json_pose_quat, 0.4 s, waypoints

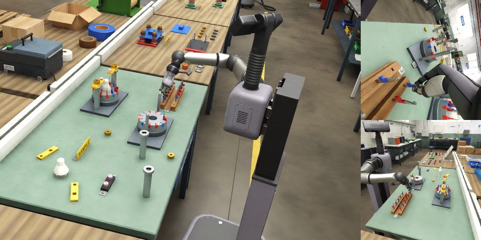R 494 -175 74, 26 5 -97, -17 98 0, 0, tips 12 32 105, 14 46 106, 5 37 62, -9 34 56. Base. Camera -157 1504 1000, 27 -82 -51, -92 -37 11
{"arm": {"position": [0.494, -0.175, 0.074], "rotation": [0.131, -0.087, 0.988, 0.011], "gripper": 0.000, "thumb": [0.012, 0.032, 0.105], "index": [0.014, 0.046, 0.106], "middle": [0.005, 0.037, 0.062], "ring": [-0.009, 0.034, 0.056]}, "base": [0.000, 0.000, 0.000]}

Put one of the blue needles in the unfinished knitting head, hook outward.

{"arm": {"position": [0.495, -0.168, 0.112], "rotation": [0.129, -0.064, 0.989, 0.013], "thumb": [0.012, 0.033, 0.104], "index": [0.014, 0.043, 0.106], "middle": [0.005, 0.037, 0.061], "ring": [-0.009, 0.034, 0.055]}}
